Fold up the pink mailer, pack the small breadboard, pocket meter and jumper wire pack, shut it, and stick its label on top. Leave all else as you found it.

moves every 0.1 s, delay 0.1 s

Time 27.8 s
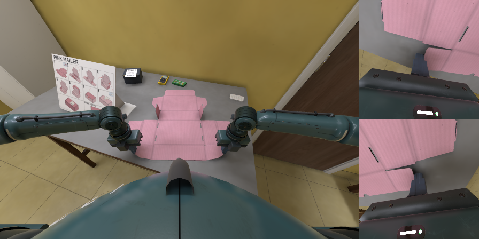C548 R546621314492600500600508498000e617550283 L451621314508600500600492500000e380548282 E500548

R479475500501500509500 L522476500500500491500
R471476500500500511500 L529476500500500489500
R461482501500500512500 L539481500500500488500
R457490501500500512500 L543489500500500488500
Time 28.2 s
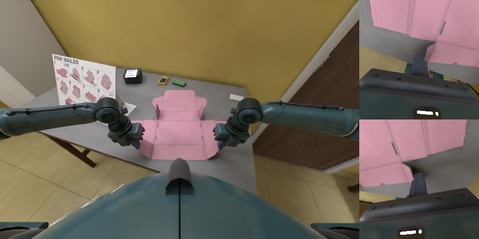C547 R536612315479598500598521498000e616548285 L461612314521598500598479499000e381547284 E500548

R456500501500500512500 L543500500500500489500
R460512501500500510500 L540512500500500490500
R467524501500500506500 L533524500e518516515
R476530501 L524530500e518516513
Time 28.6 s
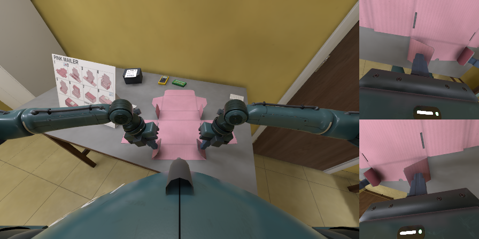C548 R520616315466594500594534498000e609554291 L478615314534594499594466499000e389552290 E500548

R487521500 L513522499e511512507
R497506500 L503507500e502504501
R509490499500500497500 L492491500500500502500e495493498
R519476499500500494500 L483480500500500505500e491486496
